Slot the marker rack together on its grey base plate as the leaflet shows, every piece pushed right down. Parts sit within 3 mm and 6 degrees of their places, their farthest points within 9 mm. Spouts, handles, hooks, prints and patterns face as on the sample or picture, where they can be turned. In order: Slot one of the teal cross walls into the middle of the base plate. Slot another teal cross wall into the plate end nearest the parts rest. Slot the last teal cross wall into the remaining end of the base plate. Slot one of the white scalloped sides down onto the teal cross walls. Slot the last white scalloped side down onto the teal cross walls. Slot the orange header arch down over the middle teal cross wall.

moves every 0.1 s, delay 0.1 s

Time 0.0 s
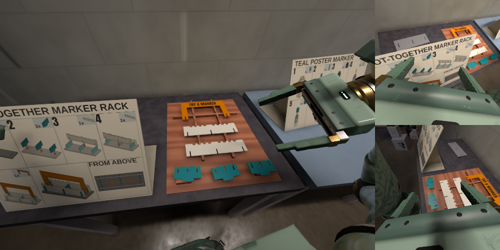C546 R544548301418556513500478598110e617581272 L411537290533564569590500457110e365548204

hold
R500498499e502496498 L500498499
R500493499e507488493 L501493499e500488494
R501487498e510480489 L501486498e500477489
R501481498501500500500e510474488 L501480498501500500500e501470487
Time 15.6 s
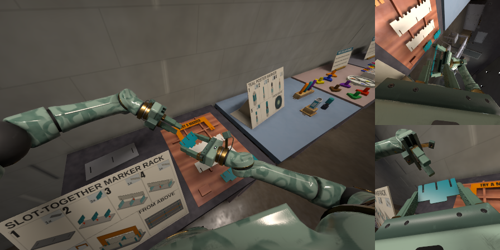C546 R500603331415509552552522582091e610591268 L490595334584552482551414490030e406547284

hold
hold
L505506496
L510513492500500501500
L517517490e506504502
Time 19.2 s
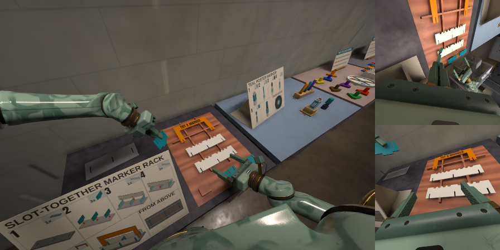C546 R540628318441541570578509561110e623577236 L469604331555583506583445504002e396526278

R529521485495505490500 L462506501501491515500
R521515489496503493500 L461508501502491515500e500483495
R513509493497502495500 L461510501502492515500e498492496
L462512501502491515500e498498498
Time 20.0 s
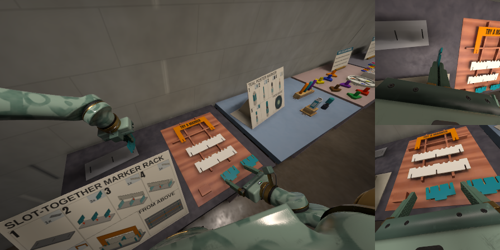C546 R554639311454556569584500555110e627570232 L434613332509598520595486527002e393517274

Re500500501 L460520500502490515500e497515501
L460520500502490515500e496518501
L461519500502491515500e497521502
L461520500501491516500e497523501
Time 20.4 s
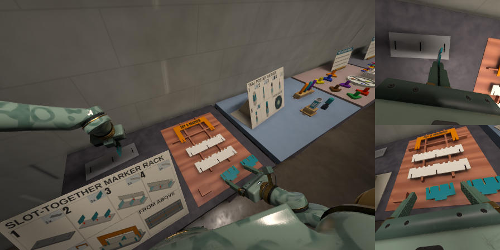C546 R554639311454556569584500555110e627570232 L416621333484596523591506541002e391524274

L465523500501492514500e498529502
L474528499501494510500e500530502
L484528499501496507500e503525503
L493522499
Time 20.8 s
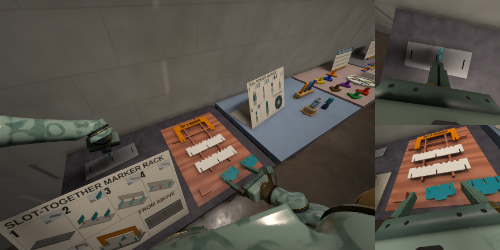C546 R554639311455556569584500555110e627570232 L401632333463590521583522551002e390536274

L499514499
L500505500
hold
hold
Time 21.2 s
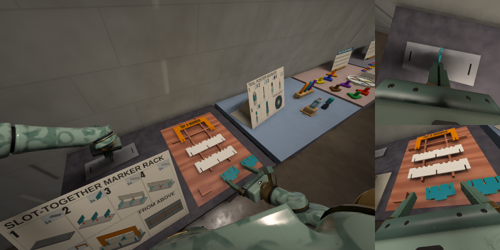C546 R554638311454556569584500555110e627570232 L400638333460589521582524552002e391541275

hold
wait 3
R499505501 L498506502
R498511503 L497512503500500501500
R496517506 L496514504
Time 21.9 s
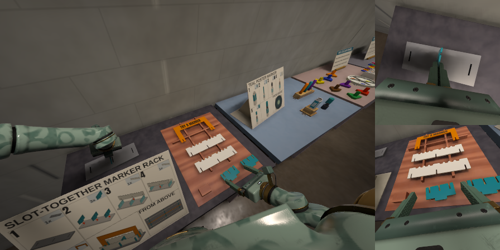C546 R554639311455556569584500555110e626571232 L399639333460589521582524552002e391542276

R495521507 L496513504
R496519506 L498507502
R497514504 L499502500
R497510503 L500502500
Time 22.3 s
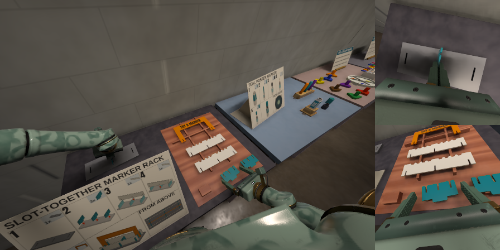C546 R552648314455556569584500555110e622578233 L398644334459589521582525552002e393546276

R498508503 L500504500
L500504500
R500501500500500500472
L500502499503500496500
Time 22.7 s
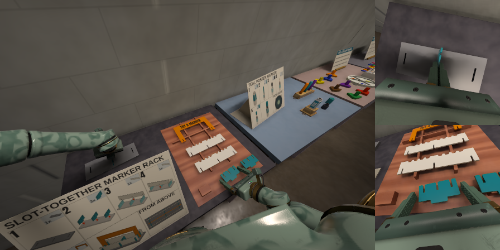C546 R551651315455556569584500555110e621581234 L398646335459589521581525552002e394547277

L499502499506500491500
L497503498507500487500
L496504498508501487500
L497509497506501491500
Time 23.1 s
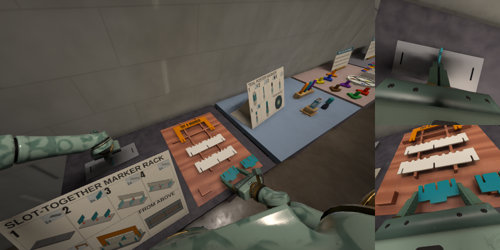C546 R551651315455556569584500555091e620582234 L397646334469591528584512554002e388548272

L498514496503500496500
L498514496
L499509497499500499500
hold
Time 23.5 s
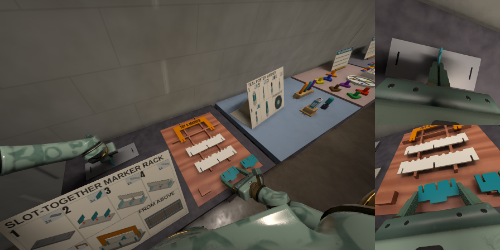C546 R551651315455556569584500555091e620582234 L396648334477591535584501554002e383550267

hold
hold
L500505498
L500501499498500499522
hold
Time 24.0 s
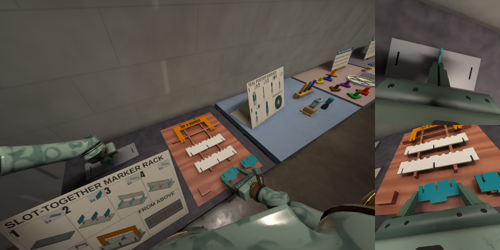C546 R551651315455556569584500555091e620582234 L397648334477591535584501554002e383550266

L500500500
hold
R500498500 L501497500
R500491500 L501491500
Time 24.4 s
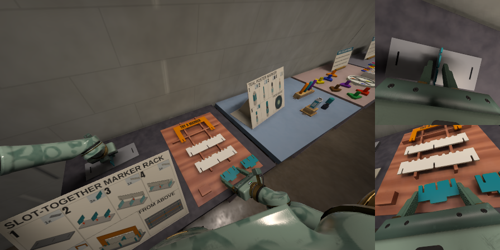C546 R551651315455556569584500555091e620581234 L397648334478592533585501553024e383550266

R500482500 L502482500e497486499
R496469502500498502500 L511472500500502497500e495479498
R489460504500496505500 L522467500498504493500
R479457509501494509500 L535471500497506489500
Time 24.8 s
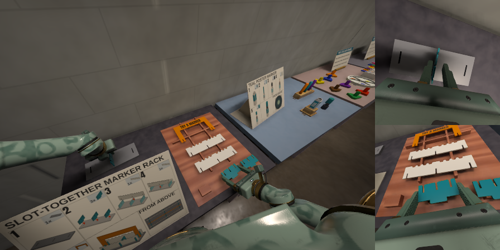C546 R551643315453555569583501556091e625576237 L399640334480592534585499553024e382544266

R470456512501491513500 L545475501497508486500
R466457513501489515500 L549477500496509484500
R466460513501488515500 L550477500496509484500
R466464512500488515500 L550477500496509484500
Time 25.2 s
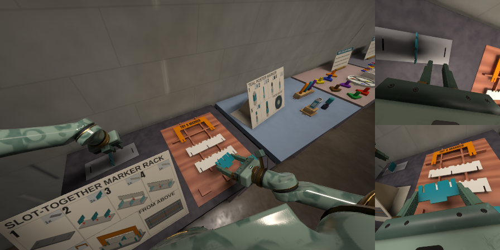C546 R539624320436545562574514566091e629569249 L417629334502595530589484544024e381539265

R466469512500489515500 L549477500496509483500e506498507
R466475512501489515500 L550477500496509483500
R466481512501488515500 L550476500496509484500
R467488512501488515500 L549476499496509484500
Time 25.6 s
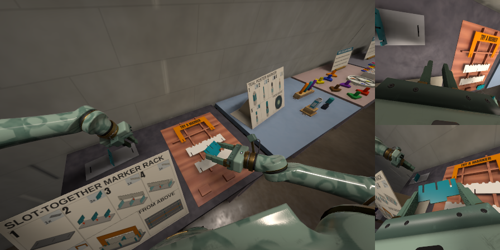C546 R523610325418528549556529577091e626571261 L439618334529593522588465533024e383538268

R467493512500489514500 L549476499497509484500
R468495510500489514500 L549474499497508483500
R472496509501490512500e475522519 L548475499496508484500
R479498507501493509500e480516515 L548475499496509484500
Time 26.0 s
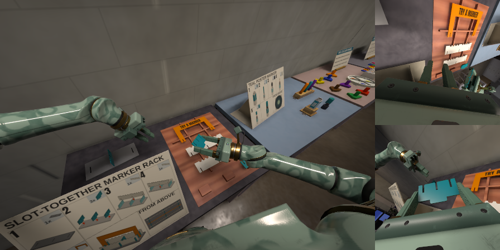C546 R509605331406508534534539586091e617582271 L461607334553584512580446525024e388542273

R486499505500495507500 L547475499497509484500
R493499502 L545480498497508485500
L542485498497506487500
L532496498498504492500
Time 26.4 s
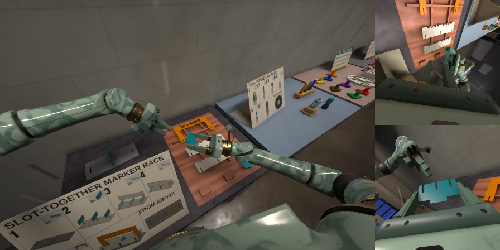C546 R502605333403498526523541588091e610587275 L482597334572570499569430518024e397547279

L521505498
L510505499
hold
hold
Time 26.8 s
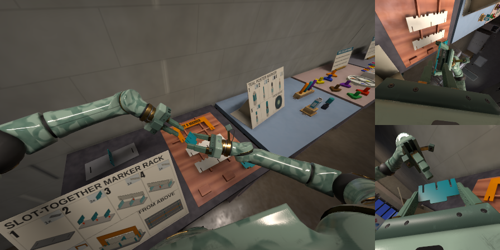C546 R502605333404498526523541588091e610587275 L492597333576564495564425517024e403551282

hold
L500500500
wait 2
L506505499
L513511498500500501500
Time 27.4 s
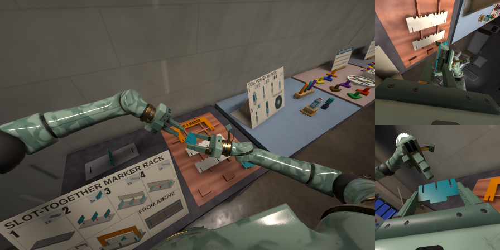C546 R502605333404498526523541588091e610587275 L492598333576564495564425517024e403551282

L519516498499500502500
L522517498
L517514498
L511510498
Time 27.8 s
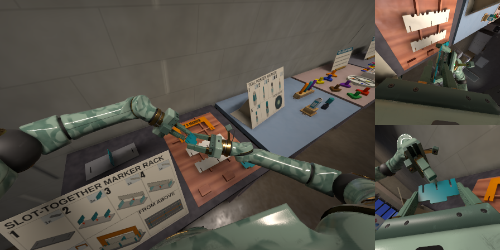C546 R502605333404498526523541588091e610587275 L500604333575566494565427518024e409554284

L505505499
hold
hold
L500499499500500500476
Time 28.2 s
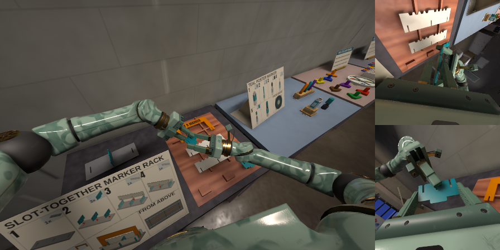C546 R502605333404498526523541588091e610587275 L503607332575566495565427518024e411555285

hold
hold
hold
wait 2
R500499499500500500519
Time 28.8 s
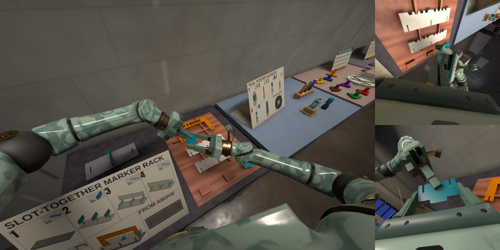C546 R502605333404498526523541588091e610587275 L503607332575566495565426518002e411555285

hold
hold
R500500500
R504500499
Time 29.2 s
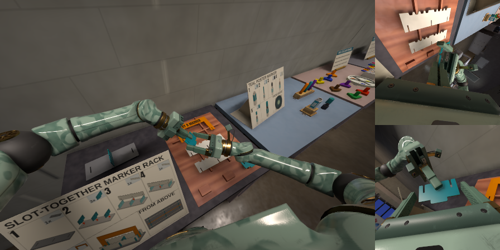C546 R502605333404498526523541588110e610587275 L503607332575566495565427518002e411555285

R511500496
R522501494 L496501501501499501500
R533504491500501499500 L489504502502497503500
R536512491500503495500 L479507504502495506500
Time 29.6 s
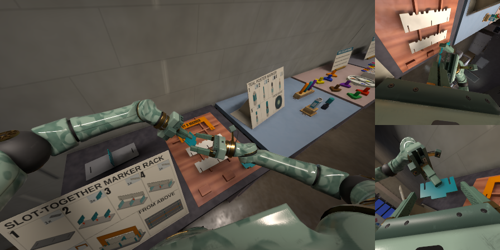C546 R507605332404498526523541588110e614585272 L502607332575566495566427518002e410555285

R533523494501506490500 L467511505503493508500
R531530498501509487500 L459514507504492510500
R532530501500511486500 L453516508504491512500
R535527502499511487500 L451516509505490513500
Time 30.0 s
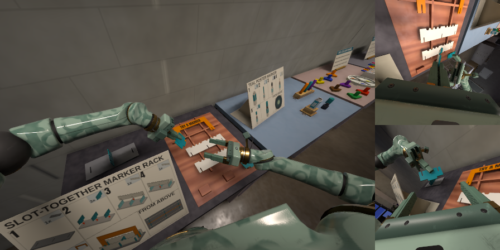C546 R523614329407511535536537586110e621579264 L489612335567574506572434522002e403552282

R538526502499512487500 L450517509505489514500
R540524502499512487500 L450517509505489514500
R542521502499512487500 L450516509505489513500
R544519501499513487500 L450516509505489513500
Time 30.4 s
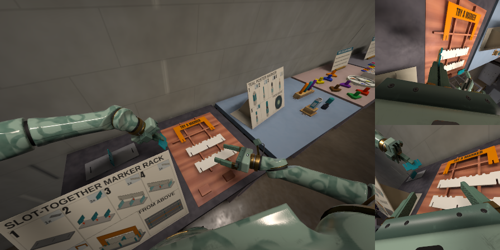C546 R539626330418529550557528577110e626574255 L467619339548585521580447529002e394546277

R546518498499513487500 L450516508505490513500
R548516496499513487500 L450515508505490513500e493491495
R549513495499513487500 L449515508505489514500
R548511495499512488500 L449515508505489513500
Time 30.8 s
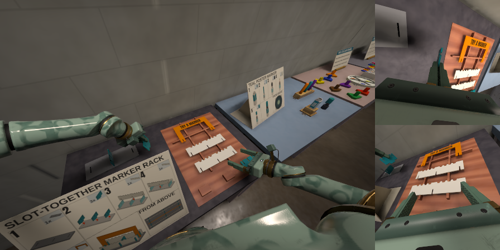C546 R560634330436544563575516564110e629569245 L444627343527590534583461539002e390542274

R545509494499511488500 L450516508505489513500
R539507495500509490500 L456519507504490512500
R527505496500507493500 L468524505503493509500
R517503498500505496500 L480525502502496506500
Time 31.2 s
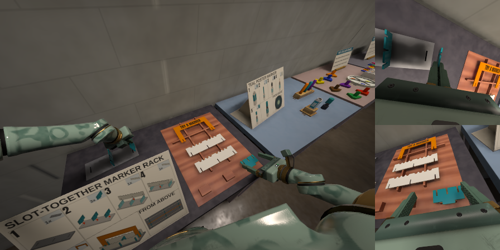C546 R579638327455554571586503552110e630565236 L423634346503590543583473550002e388544272

R507501499 L491521501
L498513500
hold
hold
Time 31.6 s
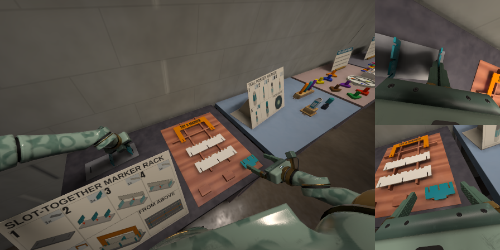C546 R584638327460556573588500548110e630564233 L417643347497589545582477552002e389550272

hold
R500500500 L500500500
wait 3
R497508503 L501504500
R495516506500499500500 L502507500501500500500
